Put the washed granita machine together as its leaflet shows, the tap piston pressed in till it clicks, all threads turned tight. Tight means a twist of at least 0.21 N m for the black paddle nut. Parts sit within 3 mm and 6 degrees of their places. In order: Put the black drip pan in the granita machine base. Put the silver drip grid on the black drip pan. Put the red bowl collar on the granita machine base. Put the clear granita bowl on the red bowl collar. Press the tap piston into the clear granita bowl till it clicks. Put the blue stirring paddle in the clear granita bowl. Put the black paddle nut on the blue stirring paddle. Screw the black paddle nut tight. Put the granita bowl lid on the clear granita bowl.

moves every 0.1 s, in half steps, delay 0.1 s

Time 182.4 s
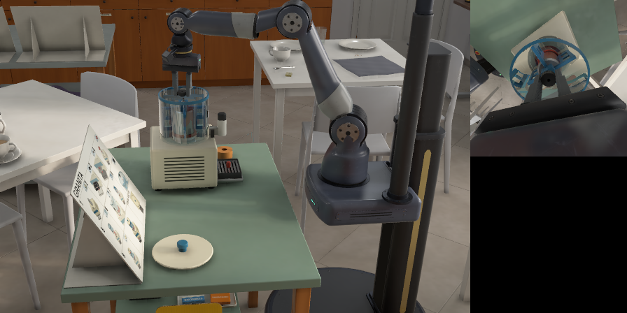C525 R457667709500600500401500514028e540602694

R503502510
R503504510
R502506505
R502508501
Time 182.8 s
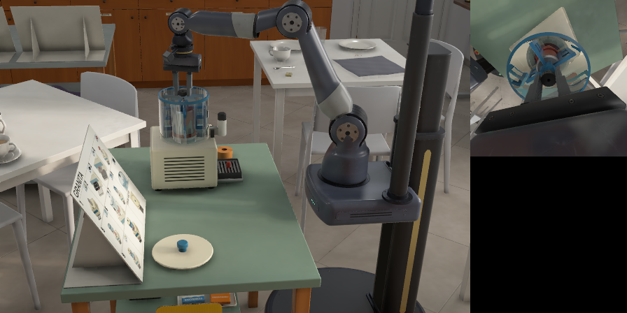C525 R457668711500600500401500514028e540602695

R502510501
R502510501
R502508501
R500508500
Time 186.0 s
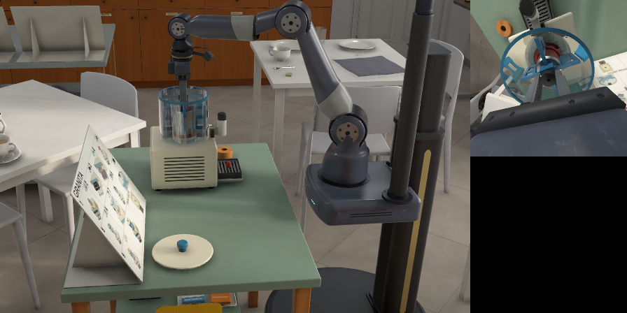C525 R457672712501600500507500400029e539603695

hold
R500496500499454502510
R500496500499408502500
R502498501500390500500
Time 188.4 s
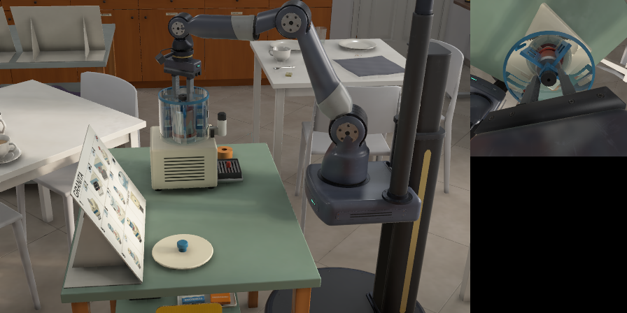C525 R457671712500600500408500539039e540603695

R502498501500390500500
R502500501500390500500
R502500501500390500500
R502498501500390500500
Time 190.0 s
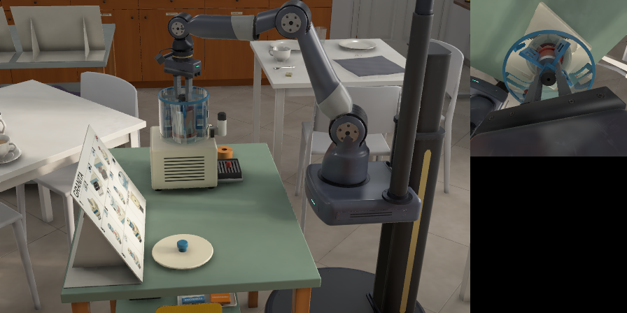C525 R457671712500600500421500561029e539603695

R500498500500610500500
R500498500500608500500
R500498500500612500500
R500498500499610502500
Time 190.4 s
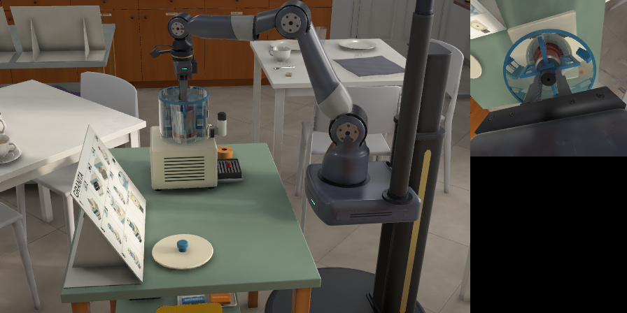C525 R457672712500600500491500600029e539603695

R500498500499612502500
R500498500500610500500
R500498500500612500500
R500498500499610502500
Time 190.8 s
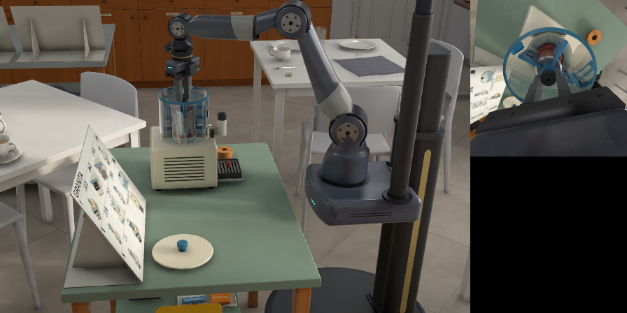C525 R457672712500600500560500580029e539603695

R502498501499612502500
R502498501500612500500
R502498501500610500500
R502498501500610500500
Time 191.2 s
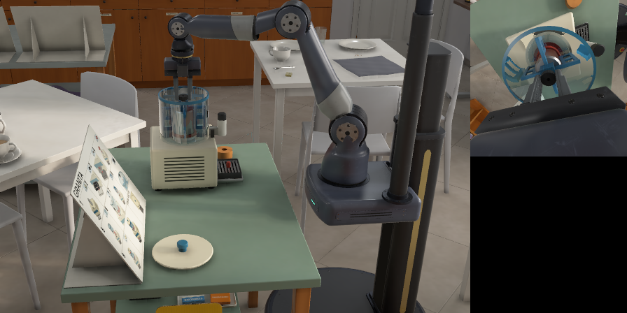C525 R457672712501600500600499500029e539603695

R502498501500612500500
R502498501500610500500
R502498501500612500500
R502498501500610500500
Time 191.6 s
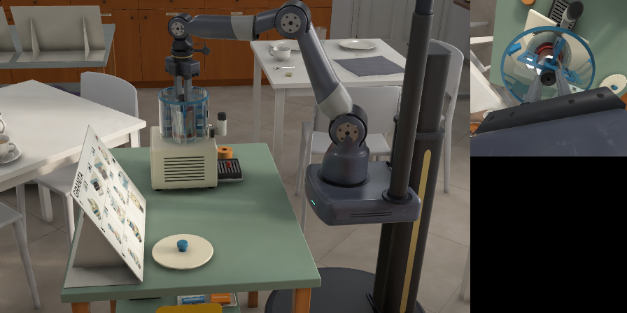C525 R457672712500600500568499426029e539603695

R502498501500602500500
R502498501500564500500
hold
R503498499500504500500
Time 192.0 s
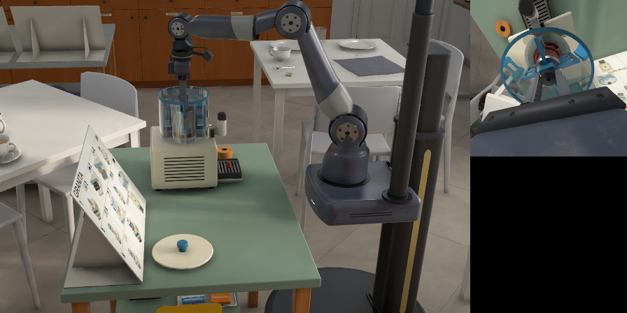C525 R457672712500600500506500400029e539603695

hold
hold
R502498501500454500510
R502496501500408500509
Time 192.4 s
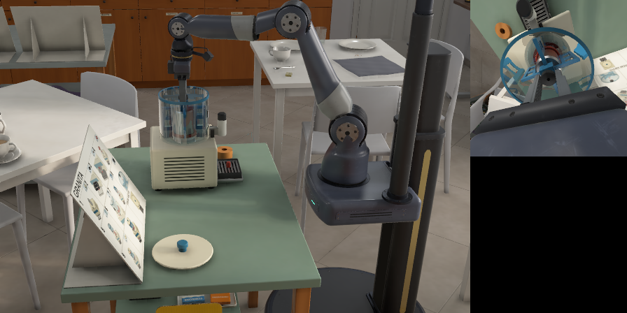C525 R457672712500600500504500400029e539603695

R502496501500390500500
R502498501500388500500
R502500501500390500500
R502500501500390500500
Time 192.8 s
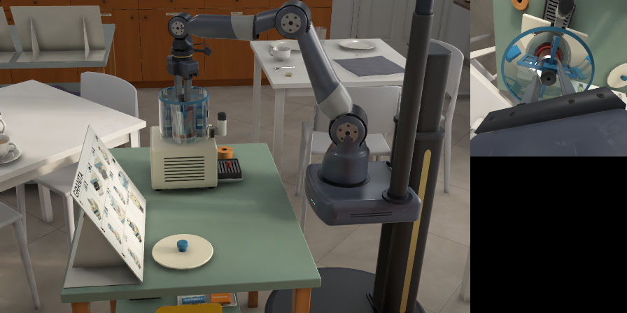C525 R457671712500600500571500429038e539603695

R502500501500392500500
R500500500500390500500
R500498500500390500500
R502498501500390500500
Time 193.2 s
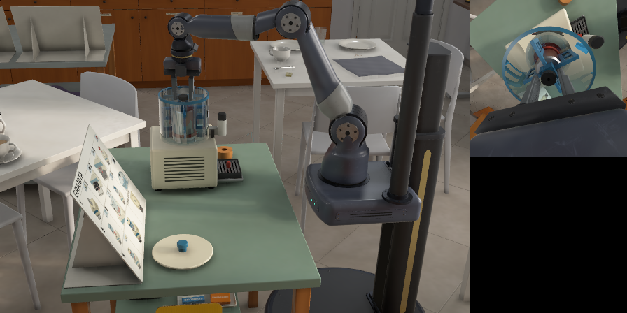C525 R457671712500600500600500504038e539603695

R503498499500390500500
R502498501500388500500
R502498501500388500500
R502500501500388500500
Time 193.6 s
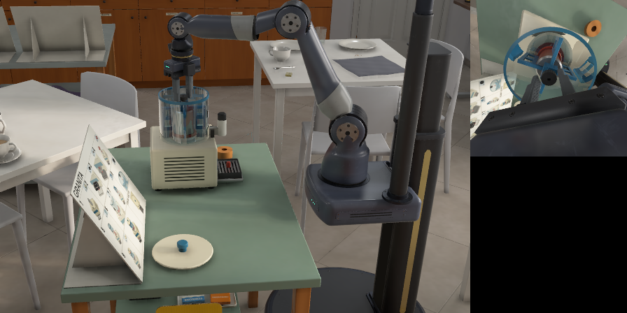C525 R457671712500600500565500576038e539603695

R502500501500390500500
R502498501500390500500
R502498501500390500500
R502498501500390500500
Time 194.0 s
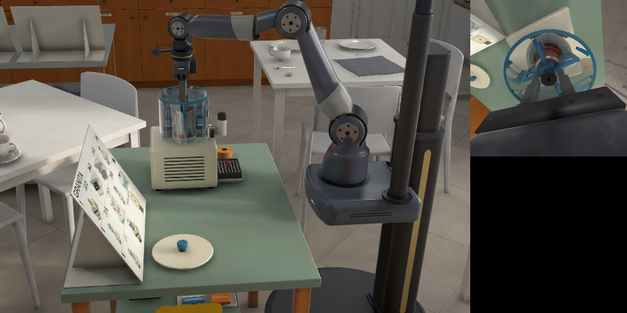C525 R457671712500600500487500599038e539603695

R502500501500390500500
R502500501500388500500
R502500501500390500500
R502498501500388500500
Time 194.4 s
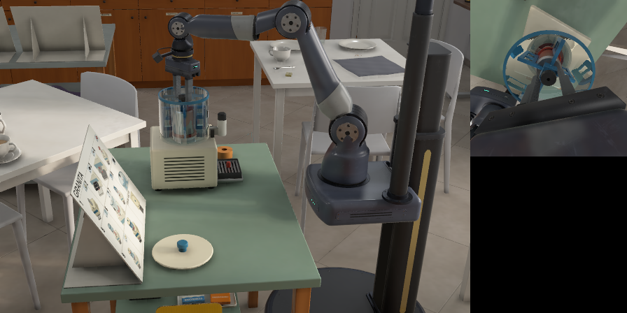C525 R457671712500600500419500558038e539603695

R502498501500390500500
R501498498502390501500
R501500498502390501500
R502498501500390500500
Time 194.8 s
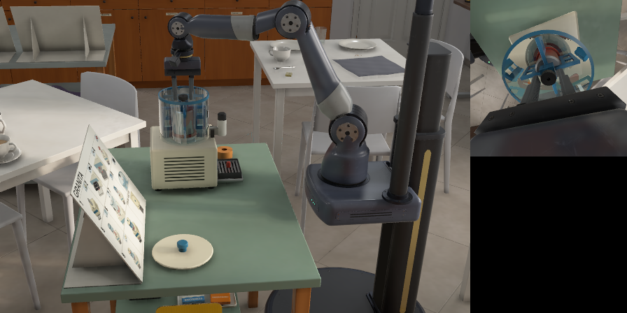C525 R457671712500600500402500479038e539603695

R502498501500390500500
R502498501500406500489
R502500501500482500500
R502500501500562500500
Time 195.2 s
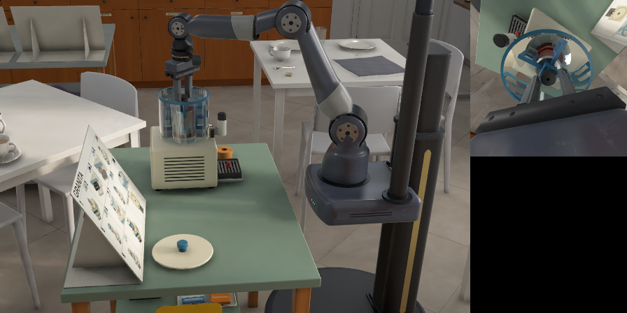C525 R457671712500600500445500416035e539603695

R502500501500602500495
R502500501499612502500
R502500501499612502500
R502500501500612500500
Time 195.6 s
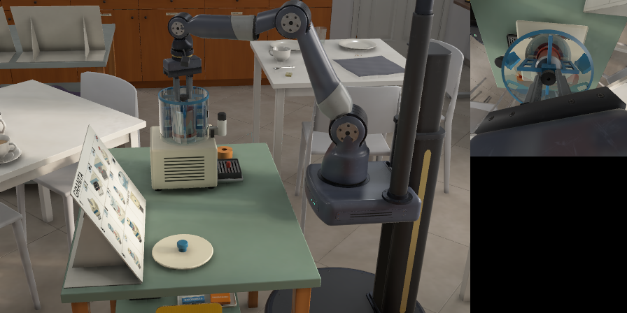C525 R457671712500600500407500463029e540602695

R500500500498612499500
R500500500500612500500
R500500500500610500500
R500498500499610502500
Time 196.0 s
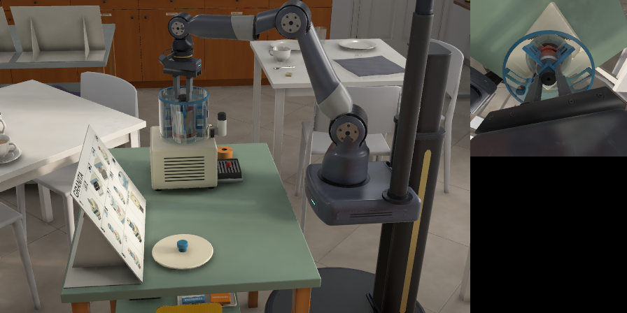C525 R457671712500600500410500544029e539603695

R500498500499610502500
R500498500500612500500
R500498500500610500500
R500498500499610502500
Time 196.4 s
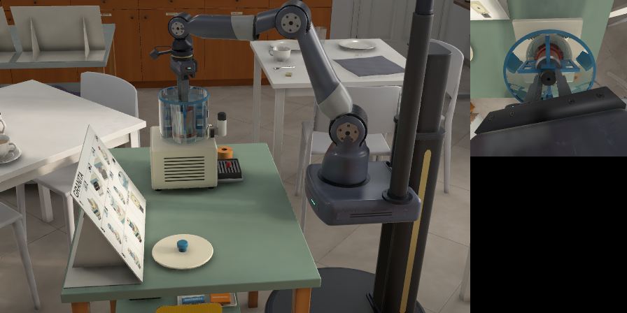C525 R457671712501600500471500596029e539603695

R500498500499610502500
R500498500499610502500
R500498500500610500500
R500498500500612500500
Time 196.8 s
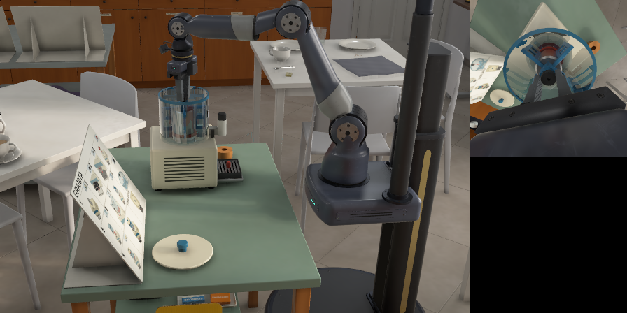C525 R457671712500600500551500586029e539603695

R500498500499610502500
R502498501499610502500
R502498501500608500500
R502498501500610500500
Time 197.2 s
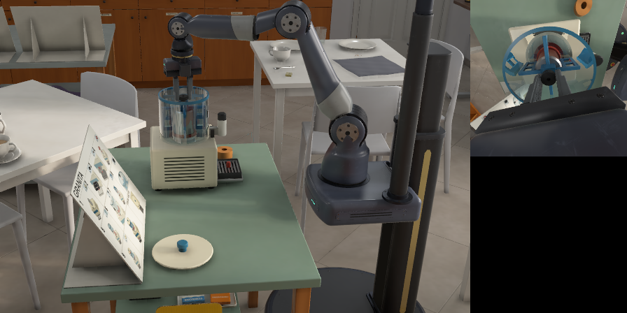C525 R457671712500600500595500531029e539603695

R502498501500612500500
R502498501500612500500
R502498501500612500500
R502498501500612500500
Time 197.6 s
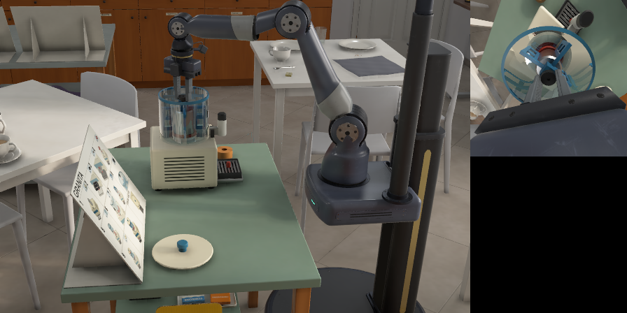C525 R457671712500600500582500443029e539603695

R502498501500612500500
R502498501500604500500
R502498501500564500500
hold
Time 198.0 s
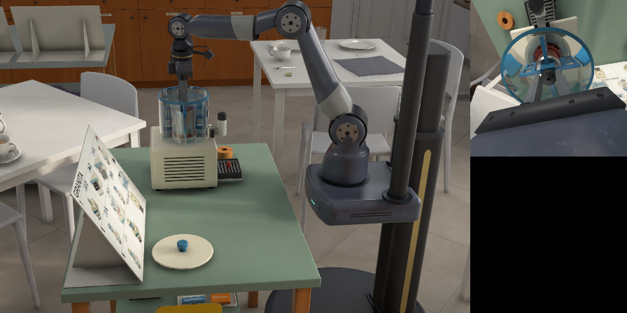C525 R457672712500600500523500403029e539603695

hold
R502498501500500500500
R502498501500492500510
R502498501500454500509
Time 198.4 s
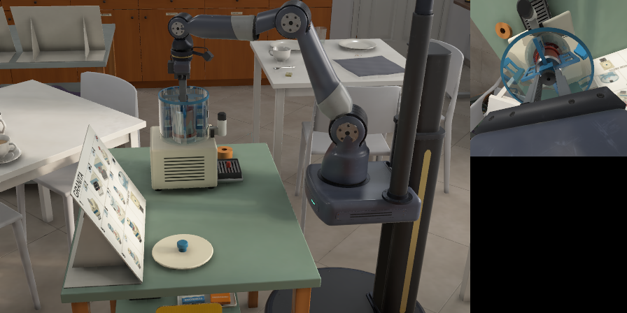C525 R457672712500600500505500400029e539603695

R502498501502414501500
R500498500502394501500
R501498498500390500500
R503500499500390500500
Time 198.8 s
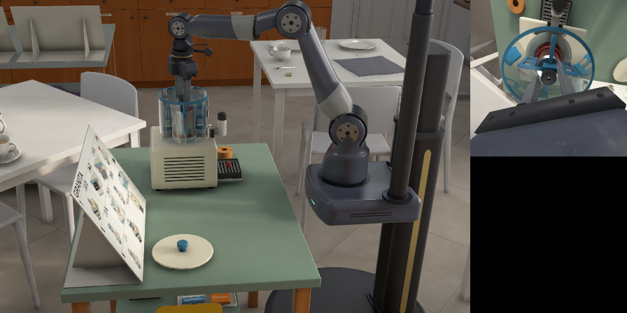C525 R457671712500600500563501423038e540602695

R502500501500390500500
R502498501500388500500
R502498501500390500500
R502500501500390500500
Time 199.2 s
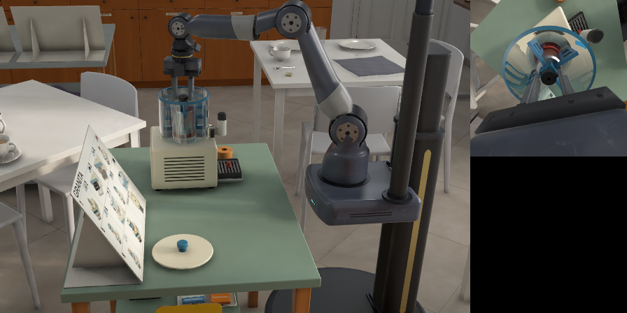C525 R457671712500600500600500495038e540602695

R502500501500390500500
R502498501501390498500
R502498501501390498500
R502500501500390500500
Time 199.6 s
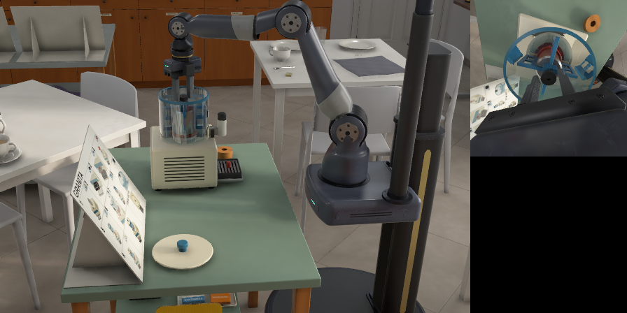C525 R457671712500600500572500570038e539603695

R502500501500390500500
R502498501500390500500
R500498500500390500500
R502498501500390500500
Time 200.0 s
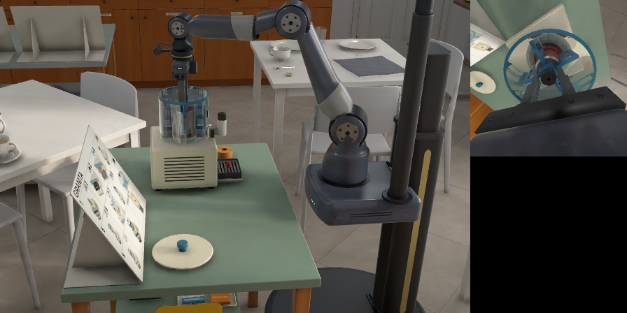C525 R457671712500600500497500600038e539603695

R502500501500390500500
R502500501500390500500
R502498501500388500500
R503498499500390500500
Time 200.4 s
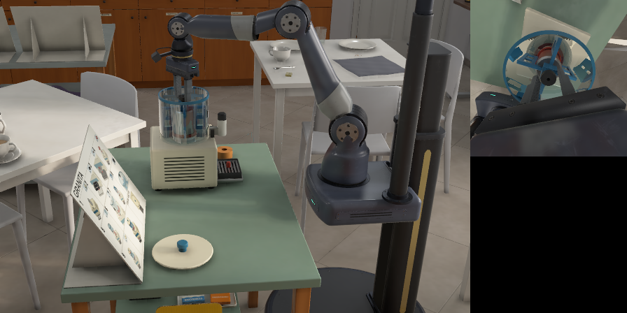C525 R457671712500600500425500566038e539603695

R502498501500390500500
R502500501500388500500
R502500501500390500500
R500498500499390502500
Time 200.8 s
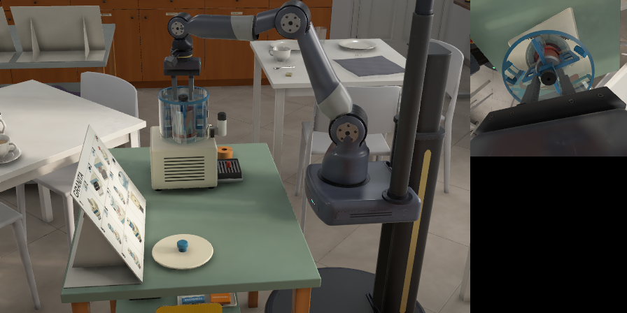C525 R457672712501600500401501489038e539603695

R500498500499390502500
R502498501502390501500
R502498501502404501489
R503498499500482500500
